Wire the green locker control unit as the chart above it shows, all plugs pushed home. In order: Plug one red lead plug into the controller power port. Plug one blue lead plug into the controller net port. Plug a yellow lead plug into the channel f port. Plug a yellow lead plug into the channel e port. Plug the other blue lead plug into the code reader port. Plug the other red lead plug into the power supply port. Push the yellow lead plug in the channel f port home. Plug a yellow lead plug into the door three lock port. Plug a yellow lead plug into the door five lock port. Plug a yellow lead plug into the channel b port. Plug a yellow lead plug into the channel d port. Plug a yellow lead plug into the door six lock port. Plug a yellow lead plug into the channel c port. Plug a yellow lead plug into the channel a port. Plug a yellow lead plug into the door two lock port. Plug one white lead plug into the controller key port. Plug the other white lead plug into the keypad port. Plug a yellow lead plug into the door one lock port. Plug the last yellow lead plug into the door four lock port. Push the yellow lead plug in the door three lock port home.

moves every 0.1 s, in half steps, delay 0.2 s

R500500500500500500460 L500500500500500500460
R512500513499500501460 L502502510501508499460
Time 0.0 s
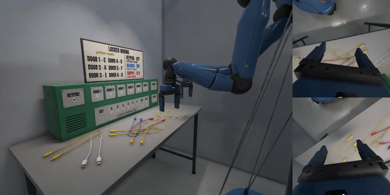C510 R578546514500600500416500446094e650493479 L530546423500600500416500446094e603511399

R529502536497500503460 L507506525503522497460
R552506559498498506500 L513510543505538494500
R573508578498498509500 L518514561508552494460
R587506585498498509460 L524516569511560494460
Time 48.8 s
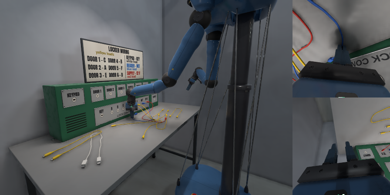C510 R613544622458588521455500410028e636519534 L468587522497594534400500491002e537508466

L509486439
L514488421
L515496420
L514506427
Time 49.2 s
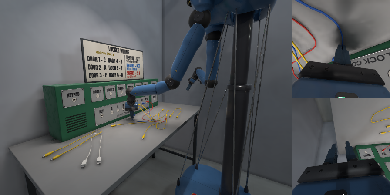C510 R613544622458588521455500410028e636519534 L469585510497594534400499491002e543513459

L512514444
L506516463500500500520
L503510481
hold
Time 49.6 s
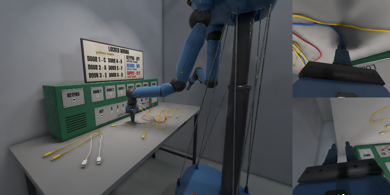C510 R613544622458588521455500410028e636519534 L472587498497594534400500491002e548515454

hold
hold
hold
L499500501
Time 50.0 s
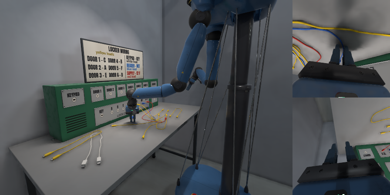C510 R613544622458588521455500410028e636519534 L472587496497594534400500491021e549515454

L498496511
L497488521
L496472523
L497456519
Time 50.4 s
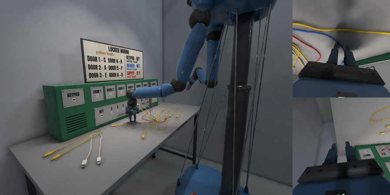C510 R613544622458588521455500410028e636519534 L472586499497594534400500491022e548515454

L498444511
L500442503
L500462500
hold
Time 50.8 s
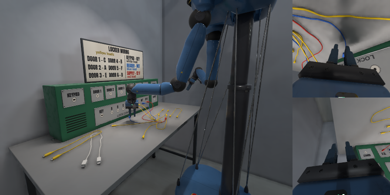C510 R613544622458588521455500410028e636519534 L471575501496594534400499491022e549515455

L500500500
hold
L503498497500500500506
L518492486
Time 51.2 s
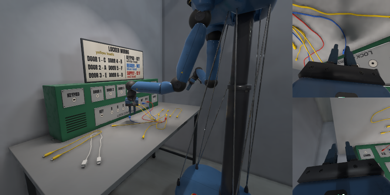C510 R613544622458588521455500410028e636519534 L471574501497594534400500491022e549515455

L531484477
L530484487503498500500
L516490509504496498500
L479508545503494500500
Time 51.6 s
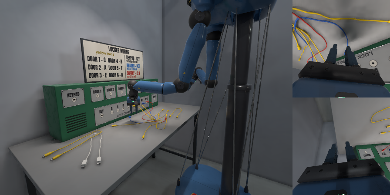C510 R613544622458588521455500410028e636519534 L476571498496594534400499491028e553516453

L446522573504494501500
L441524579
L450518571503496500500
L465510555503496500500
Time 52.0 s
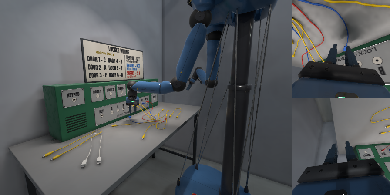C510 R613544622458588521455500411028e636519534 L468574511495593537401500487028e545513458

L478504537
L490500518501498501500
L498500506
L497500503
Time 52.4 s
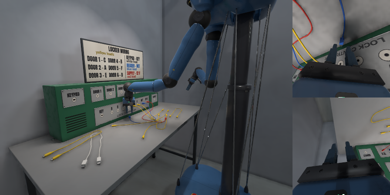C510 R613544622458588521455500410028e636519534 L463576520494592538401500485028e537509463

hold
hold
L499516501
L497532503
L497542503501498499500
